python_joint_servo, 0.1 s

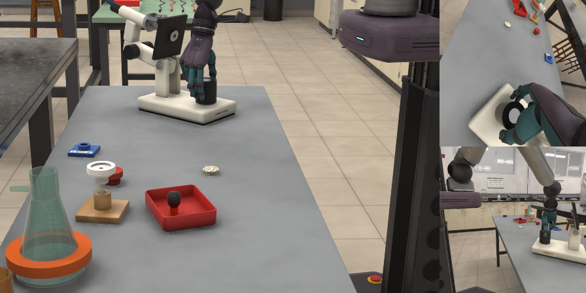R joints 60 59 30 95 -12 32 -84, 440 -242 84, -20 -24 -95, 59 74 -31, 68, tips 15 5 125, 24 88 126, 7 88 125, -10 40 66, -21 39 60. Torso joints 774. Camera 786 1499 529, -20 -92 -33, -98 21 1
arm.servo_j([1.049, 1.024, 0.522, 1.663, -0.212, 0.559, -1.467])
arm.gripper.move(0.068)
arm.move_thumb(0.015, 0.005, 0.125)
arm.move_index(0.024, 0.088, 0.126)
arm.move_middle(0.007, 0.088, 0.125)
arm.move_ring(-0.010, 0.040, 0.066)
arm.move_little(-0.021, 0.039, 0.060)
torso.move(0.774)

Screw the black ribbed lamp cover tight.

arm.servo_j([1.076, 1.107, 0.642, 1.569, -0.423, 0.850, -1.965])
arm.move_index(0.023, 0.088, 0.126)
arm.move_ring(-0.010, 0.041, 0.065)
